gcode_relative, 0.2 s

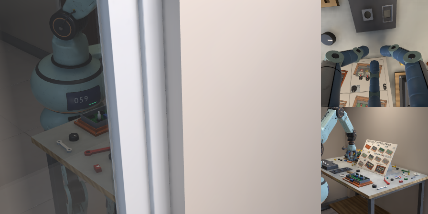R 386 368 93, -1 0 -100, 38 93 0, 24, tips 0 -20 146, 17 10 146, -18 10 147. Base. Camera 1956 -633 905, -80 41 -44, 47 88 -4

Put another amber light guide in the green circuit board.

G91 G1 X17.8 Y43.5 Z-7.1 A-0.3 B-0.3 C-0.4 S23.8
